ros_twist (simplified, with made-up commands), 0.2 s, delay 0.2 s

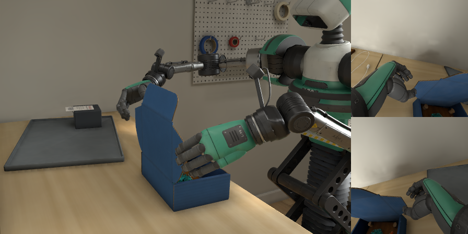R 664 -187 176, 27 76 -59, 94 -34 -1, 30, tips 15 24 124, 21 69 126, 4 69 125, -12 70 122, -27 72 109. L 690 182 178, 17 -79 -59, -98 -22 1, 30, tips 15 -25 125, 21 -69 125, 4 -69 125, -12 -70 122, -27 -72 109. Base. Camera 1033 746 430, -46 -85 -26, -88 48 1

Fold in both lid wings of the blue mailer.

right_twist: {linear: {x: 0.010, y: 0.056, z: 0.001}, angular: {x: 0.00, y: 0.00, z: 0.00}}
right_gripper: {position: 0.018}
right_thumb: {thumb_x: 0.000, thumb_y: 0.007, thumb_z: 0.000}
right_index: {index_x: 0.000, index_y: -0.016, index_z: 0.000}
right_middle: {middle_x: 0.000, middle_y: -0.013, middle_z: 0.000}
right_ring: {ring_x: 0.000, ring_y: -0.013, ring_z: 0.000}
right_little: {little_x: 0.000, little_y: -0.013, little_z: 0.000}
left_twist: {linear: {x: 0.000, y: -0.059, z: -0.002}, angular: {x: 0.00, y: 0.01, z: 0.00}}
left_gripper: {position: 0.018}
left_thumb: {thumb_x: 0.000, thumb_y: -0.008, thumb_z: 0.000}
left_index: {index_x: 0.000, index_y: 0.013, index_z: 0.000}
left_middle: {middle_x: 0.000, middle_y: 0.011, middle_z: 0.000}
left_ring: {ring_x: 0.000, ring_y: 0.014, ring_z: 0.000}
left_little: {little_x: 0.000, little_y: 0.014, little_z: 0.000}
cmd_vel: {linear: {x: 0.000, y: 0.000}, angular: {z: 0.00}}
